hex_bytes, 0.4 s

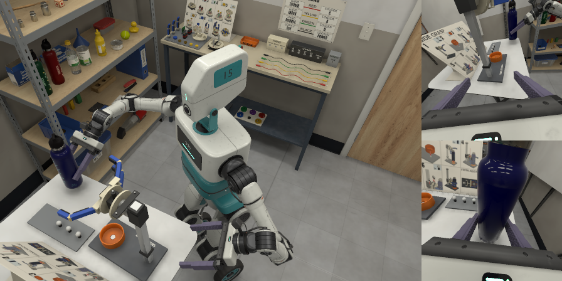R -535 1037 799, -43 50 -75, -87 0 50, 73. L -30 994 478, -89 43 14, 20 9 98, 128. Base. Camera 1134, 3 72 70, 100 -4 0

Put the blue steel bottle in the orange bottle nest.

9375848D09F17F06E581F800800800800800800000800800800
